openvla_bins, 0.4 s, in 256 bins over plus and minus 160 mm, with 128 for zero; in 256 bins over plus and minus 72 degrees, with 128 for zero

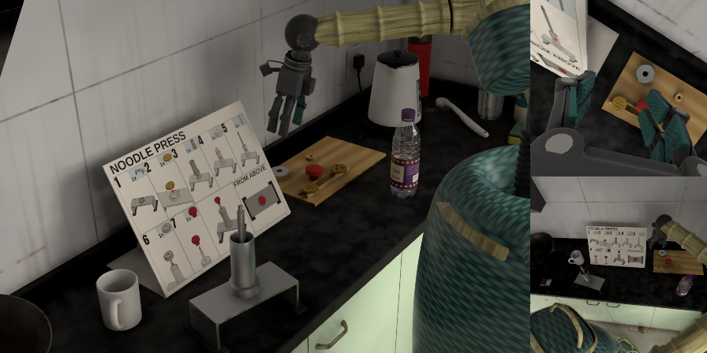R 49 -131 1834, -17 84 51, 43 -40 81, 71. Base. Camera 1770, -3 -88 -48

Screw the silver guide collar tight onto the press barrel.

129 159 194 124 140 121 162 128 128 128
